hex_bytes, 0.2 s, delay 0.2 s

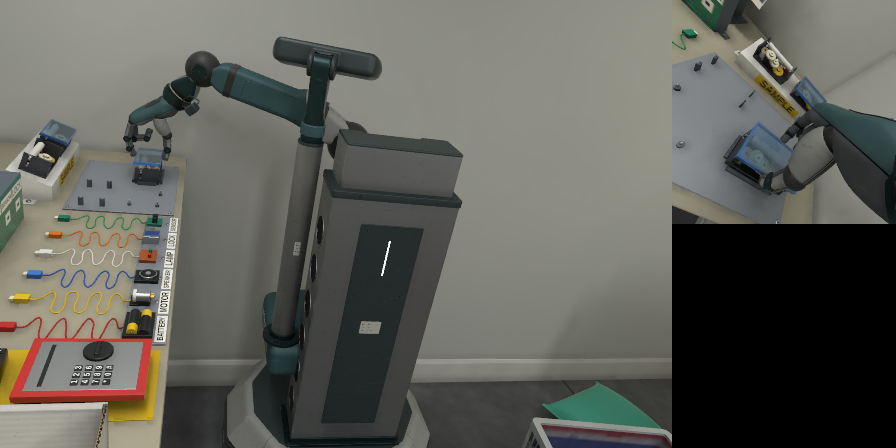R -366 448 1219, -1 100 9, -100 -1 -10, 39, tips 15 6 124, 15 76 125, 6 44 69. Base. Camera 1290, 7 41 91, 99 -16 0

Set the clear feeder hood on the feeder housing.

80780284F800800800BFF800800800800800800800800800800800800
